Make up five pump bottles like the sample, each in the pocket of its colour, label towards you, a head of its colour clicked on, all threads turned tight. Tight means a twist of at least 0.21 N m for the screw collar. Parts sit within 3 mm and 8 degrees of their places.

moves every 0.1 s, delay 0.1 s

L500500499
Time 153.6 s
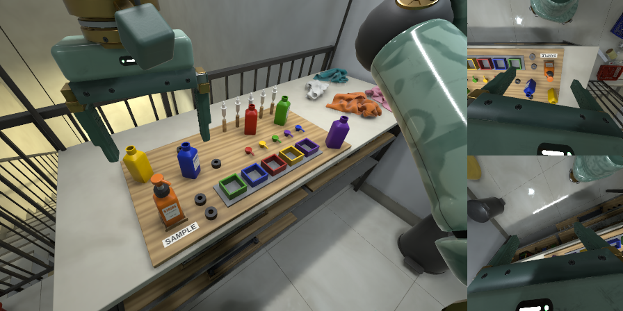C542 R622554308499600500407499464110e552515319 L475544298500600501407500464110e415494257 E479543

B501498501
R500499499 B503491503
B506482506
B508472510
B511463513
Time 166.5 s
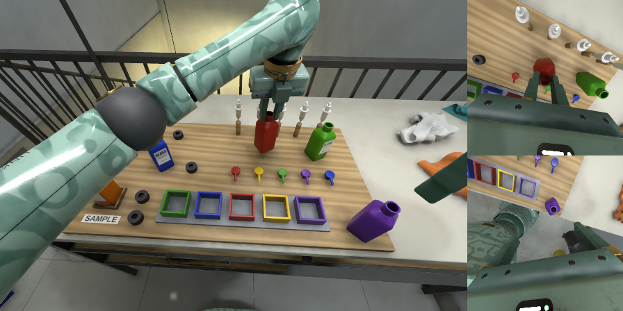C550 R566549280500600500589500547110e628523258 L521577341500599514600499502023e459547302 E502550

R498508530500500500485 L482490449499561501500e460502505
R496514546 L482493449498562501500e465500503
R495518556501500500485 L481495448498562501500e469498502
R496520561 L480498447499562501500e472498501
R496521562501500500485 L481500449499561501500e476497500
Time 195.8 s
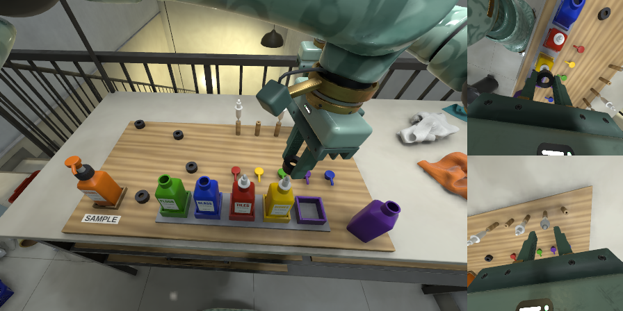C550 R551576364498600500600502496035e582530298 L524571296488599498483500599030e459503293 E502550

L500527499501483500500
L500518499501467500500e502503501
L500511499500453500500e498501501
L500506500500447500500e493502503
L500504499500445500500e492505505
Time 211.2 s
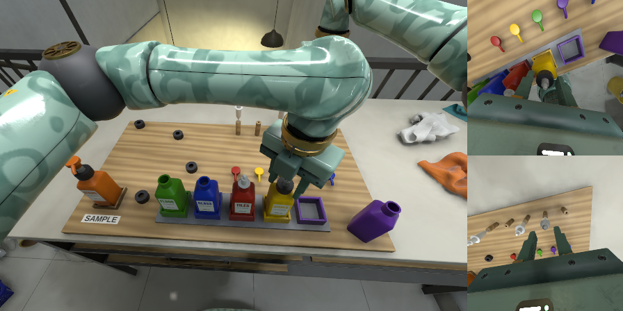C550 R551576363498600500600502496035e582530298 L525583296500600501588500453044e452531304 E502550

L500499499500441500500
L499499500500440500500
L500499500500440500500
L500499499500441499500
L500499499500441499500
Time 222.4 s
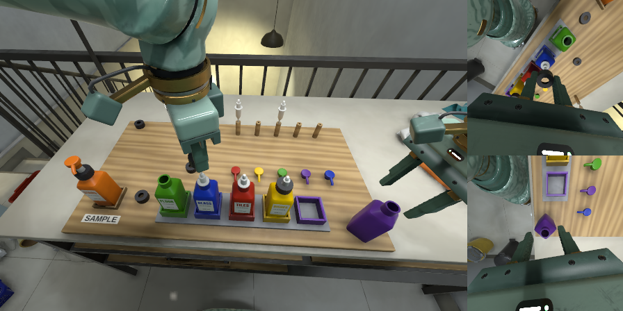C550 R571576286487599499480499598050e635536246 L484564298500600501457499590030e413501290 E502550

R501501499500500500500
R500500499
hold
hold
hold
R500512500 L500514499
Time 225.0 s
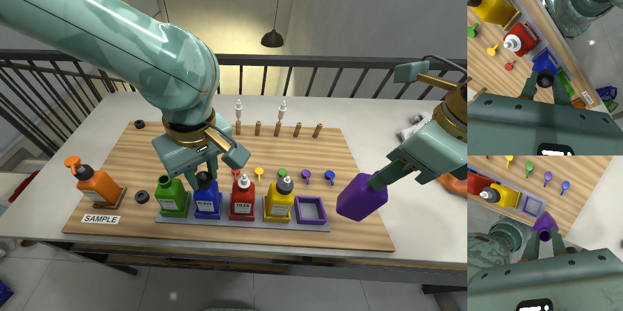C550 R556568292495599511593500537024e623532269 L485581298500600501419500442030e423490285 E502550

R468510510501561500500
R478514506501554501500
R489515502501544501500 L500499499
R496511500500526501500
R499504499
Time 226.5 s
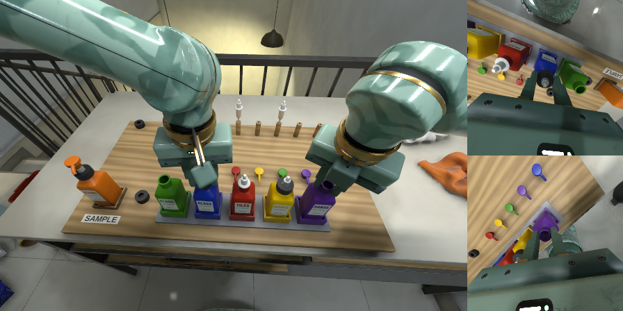C550 R545583295506599509581500441024e611543283 L485582298500600501401500512030e418500291 E502550

R500502499500500500518 L500501500500559500500
L500501499500559500500
L500500499500559500500
R500498500 L500500500500558500500
R500496500 L500501500500559500500
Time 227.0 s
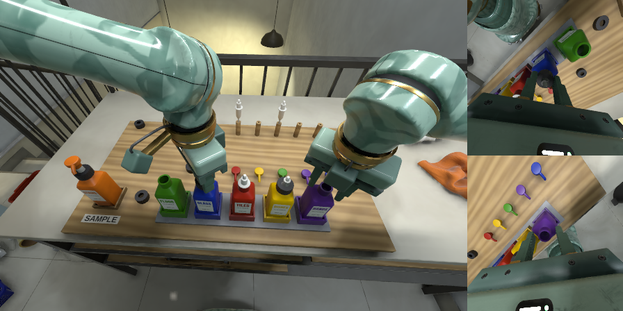C550 R545584295506599509581500441042e611543283 L485582298500600501462499593030e414512296 E502550

R500488499 L500500499500558500500
R499481502499499501500 L500500499500558500500
R497476517 L500501499500558500500
R495477535498498501497 L500501500500558500500
R493482550498498501500 L500501500500558500500e499527505
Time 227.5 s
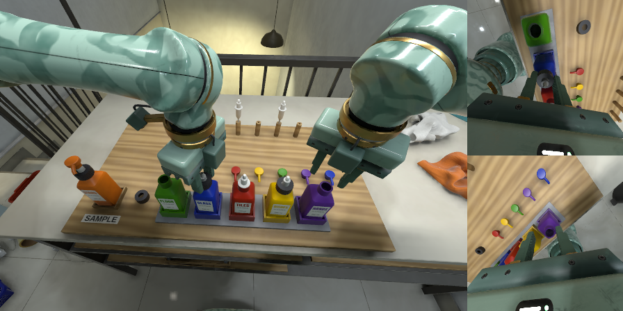C550 R544576300505600508581501442039e610539284 L485582298500600501554499584030e412522298 E502550

R493489558498498502500 L500501500500558500500
R492494563498499502500 L500501499500559500500
R492497564498499501500 L500501499500559500500
R492500564499498501500 L500501499500558500500e503526502
R492502564499498502497 L500501499500558500500
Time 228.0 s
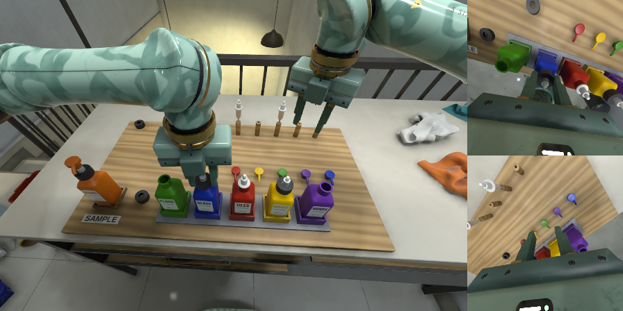C550 R539571331502600502583500444039e599532291 L485582298500600501600500494030e412535300 E502550

R492504564 L500501499500558500500
R492506562500499501500 L500501499500558501500e506525502
R493508551500499501500 L500501500500558501500
R495510537500499501500 L500501500500559500500e504513500
R498507520 L500501499500559500500e501504499
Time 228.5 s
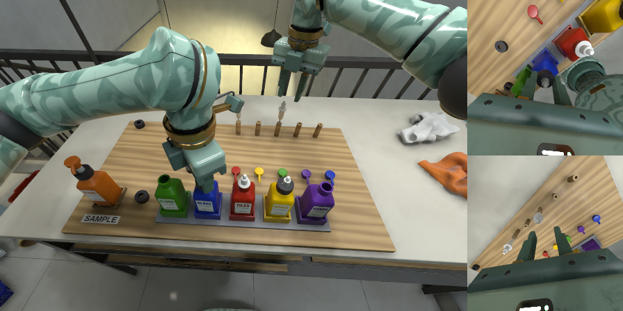C550 R535575363498600499584501447036e571530300 L485582298500600501534500406030e415548301 E502550

R499503506 L500501499500558500500e501503499
L500501499500558501500e502504500
L500501499500554501500
L500501499500535500500
hold
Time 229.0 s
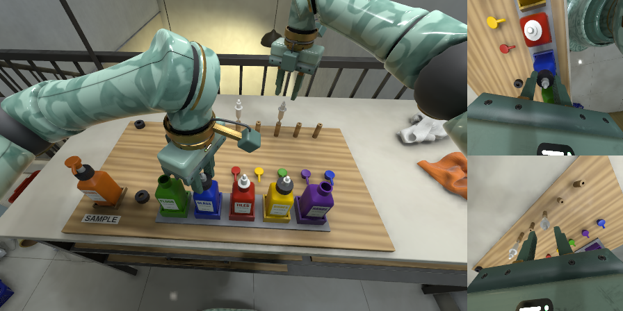C550 R535576364498600500585501447036e568531301 L485583298500600501445501416030e416551301 E502550

L500501499500502500500
hold
hold
R500514500 L500500499500500500513
R500527500500500500489 L500500499500496500500
R500527500 L501500500500474500500
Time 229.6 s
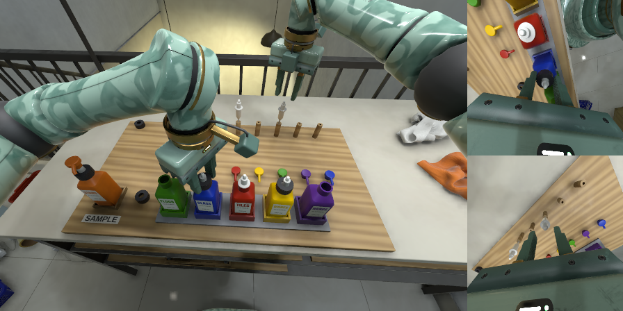C550 R535578365498600500585501447036e569532301 L485583298500600501443501418043e416552301 E502550

R500515499 L501499499500452500500
R499506499 L500499499500440500500
R500502499500500500485 L499499499500438500500
L500499500500438499500
L500499500500439499500
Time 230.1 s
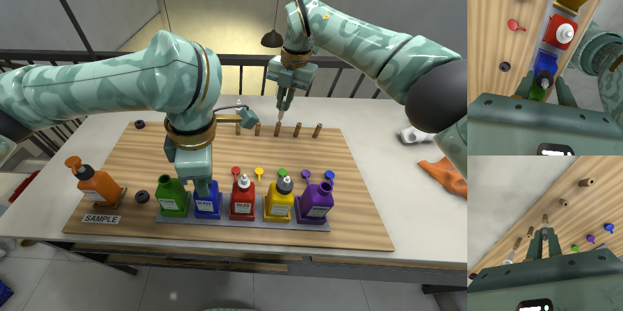C550 R535586365498600500585501447012e570537301 L485583298500600500531500405043e413539301 E502550

L500499499500439500500
R500498499500500500497 L500499499500439500500e499476497
R500489499500500500497 L501499499500438500500
R500478499 L500499499500438500500
R499464499 L500499499500438500500
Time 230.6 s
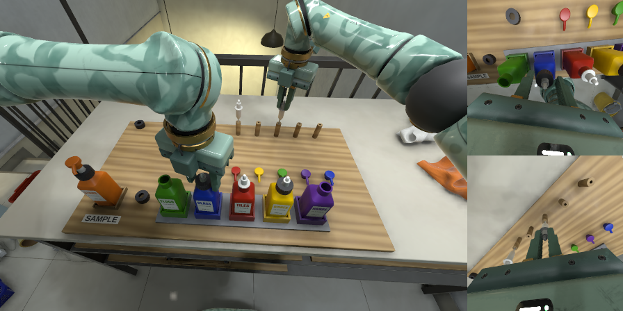C550 R535585365498600500585501447012e570536301 L485583298500600501597500475043e412529299 E502550

R500454497 L500499499500439500500
R502450483e513475495 L500499500500439500500
R505452466 L500499500500439500500
R507461451 L501499499500438500500
R508469442 L501499499500438500500
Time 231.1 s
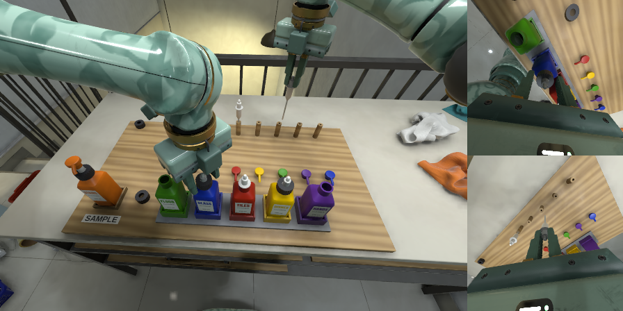C550 R536562358498600500585501447012e575524299 L485583298500600501564499576043e413515297 E502550

R508478436 L500499499500439500500
R508482435 L500499500500443500500
R508486434 L500499499500463500500
R508489433 L500499499500486500479
R508492433e527506484
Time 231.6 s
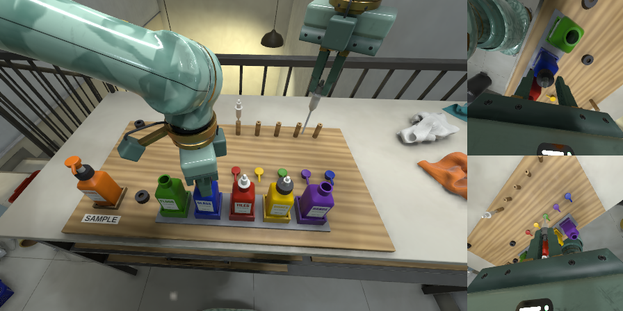C550 R540550326499600501585502447012e598519289 L485583298500600501472499596043e416504293 E502550

R508495435
R507500446
R505504460 L500500500500504500500
R503504478 L500500500500525500500
R501502492 L500500500500548500490
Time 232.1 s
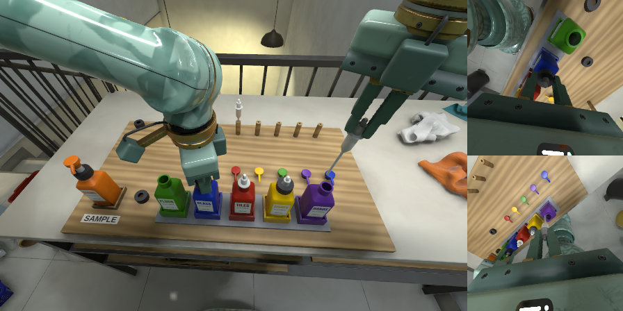C550 R544549296499600501585501447012e609523282 L485582298500600501476499597030e416505293 E502550

L499500500500559500500
L499500500500561500500
L500500499501562499500
L500501499501562500500
L500501500501561500500
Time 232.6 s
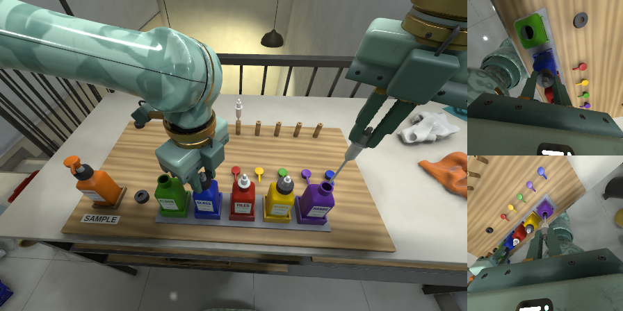C550 R544549295499600500585501447012e609523282 L485582298500600500566500575030e413516297 E502550

L500500500500561500500
L500500500500562499500
L500500500500562499500
L501500500501562499500
L501501499501562499500
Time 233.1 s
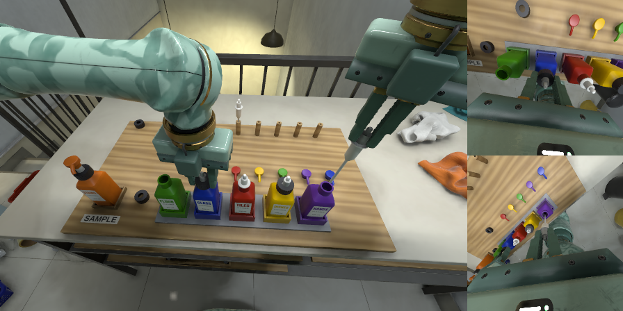C550 R544549295499600500585501447012e609523282 L485582298500600500596500473030e412529300 E502550

L501501499500562500500
L501501499500562500500
L501501499500561500500
L500501499499561499500e504529499
L500501499499562500500
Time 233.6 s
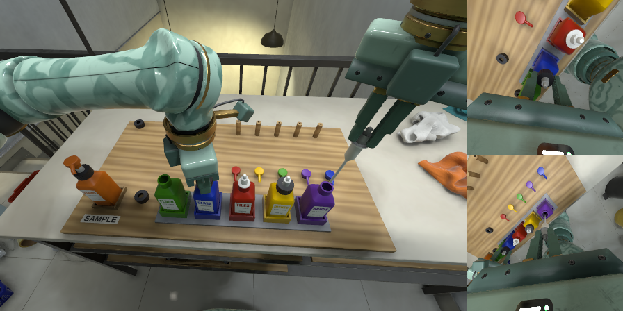C550 R544549295499600500585501447012e609523282 L485582298500600501518501402030e413541301 E502550

L500501499500558500500
L501501499500537500500
L501501499499514500500
hold
hold
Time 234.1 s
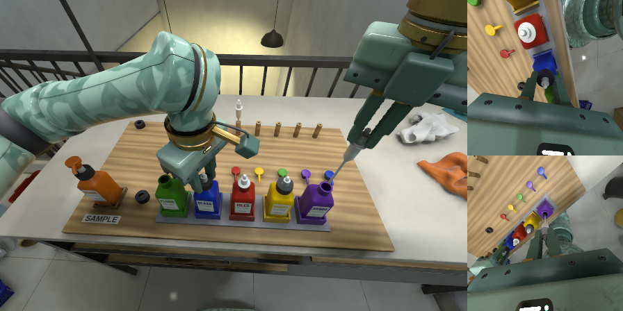C550 R544550295499600500585501447012e609524282 L485583298500600501443501418030e416551301 E502550

hold
L500500499500499500514
hold
hold
hold
L500500499500487499500
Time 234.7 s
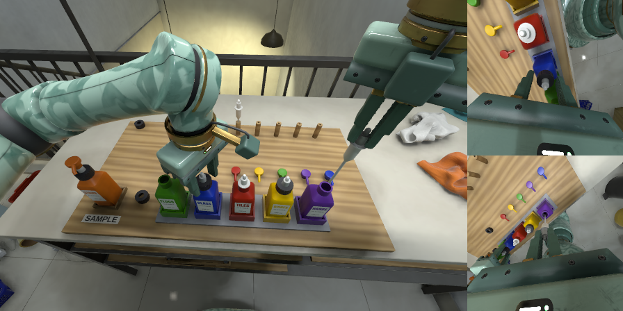C550 R544550295499600500585501447012e609523282 L485583298500600501443501418044e416551301 E502550

L500500499500463499500e496489500
L500499499500445500500
L500499499500440500500
L500499500500439500500
L500499500500439500500e495478499
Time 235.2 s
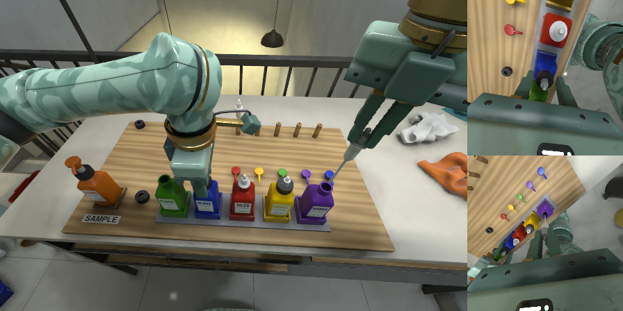C550 R544549295499600500585501447012e609523282 L485583298500600501518501402044e413540301 E502550

L500499500500439500500
L500500499500439499500
L500499499500439499500
L500499499500439500500
L500499500500439500500
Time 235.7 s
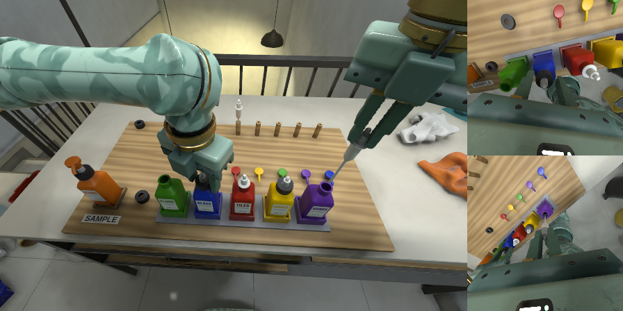C550 R544549295499600500585501447012e609523282 L485583298501600501593500463044e412530300 E502550

L500499500500439500500
L500499499500439500500
L500499499500439500500
L500499500500439500500
L500499500499439500500
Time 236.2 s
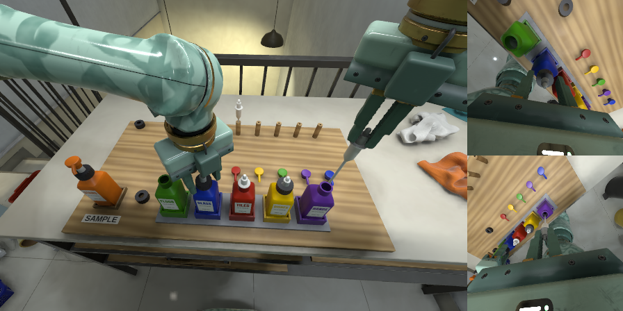C550 R544549295499600500585501447012e609523282 L485583298500600501574499567044e413517297 E502550

L500499499499452500500
L500499499500476500500
L500500500500494500478
L500500500
hold
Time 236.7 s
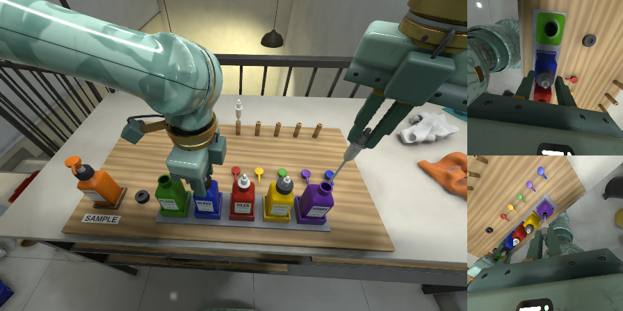C550 R544549295499600500585501447012e609523282 L485583298500600501517499598030e415509295 E502550

hold
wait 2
L500500499500513500500
L500500499500537500500
L499500499500555500500
L499500499500560500500
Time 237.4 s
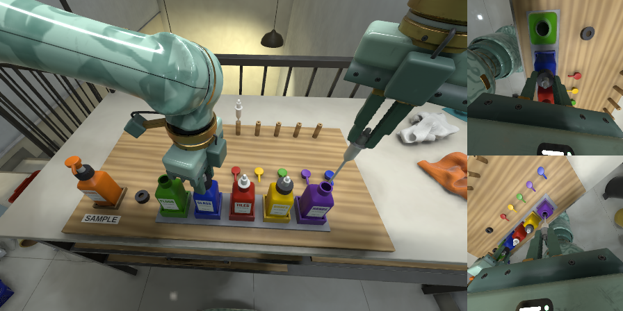C550 R544549295499600500585501447012e609523282 L485583298500600500541500591030e414512296 E502550

L500500500500561500500
L500500500500561500500
L500500500500561500500
L500501499501561499500
L500501499501561499500
